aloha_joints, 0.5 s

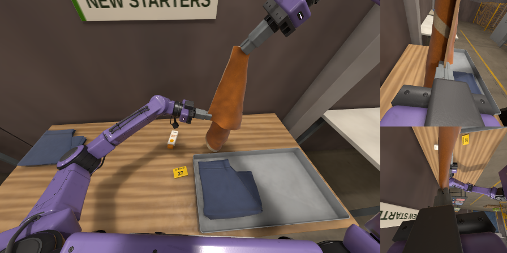R joints 148 32 53 65 15 -105 142, 537 -147 613, 12 59 -80, -97 -9 -21, 3. L joints 63 32 118 92 -41 -55 -43, 532 -67 347, -1 -97 -24, -100 1 0, 3. Torso joints 822. Base. Camera 128 2 736, 66 2 -75, 3 -100 0
[1.108, 0.552, 2.057, 1.597, -0.722, -0.955, -0.748, 0.03, 2.581, 0.551, 0.925, 1.127, 0.259, -1.830, 2.487, 0.03, 0.822, 0.000, 0.000, 0.000]

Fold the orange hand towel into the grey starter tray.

[1.173, 0.636, 2.026, 1.666, -0.731, -0.987, -0.652, 0.00, 2.582, 0.575, 0.930, 1.151, 0.275, -1.818, 2.488, 0.00, 0.822, 0.000, 0.000, 0.000]
